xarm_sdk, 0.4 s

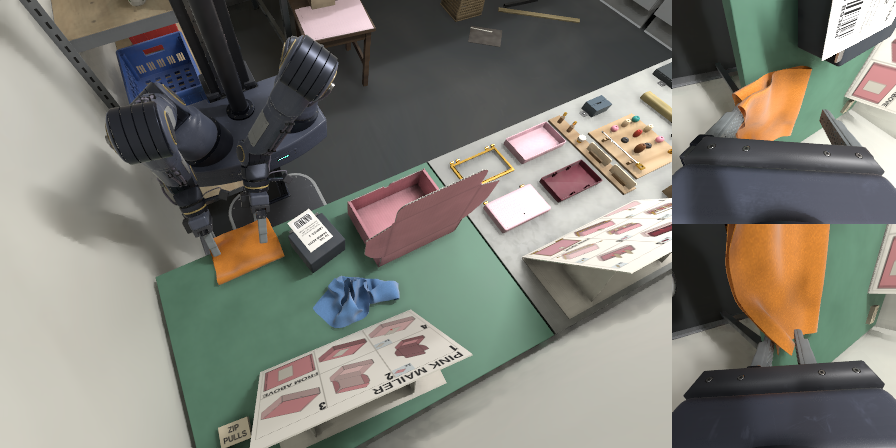R 350 -228 849, 62 -2 -78, 78 1 62, 28. L 367 -89 879, 58 -30 -76, 80 1 60, 108. Base. Camera 855 -50 1754, -42 17 -89, 42 91 -3
right.set_servo_cartesian([350.4, -227.8, 848.7, 141.6, 1.1, 89.7])
right.set_gripper_position(219)
left.set_servo_cartesian([367.3, -89.5, 879.0, 141.6, 14.2, 79.4])
left.set_gripper_position(831)
base.move(0.0, 0.0, 0.0)

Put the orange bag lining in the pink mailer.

right.set_servo_cartesian([342.9, -227.9, 842.8, 141.1, 1.2, 89.7])
right.set_gripper_position(72)
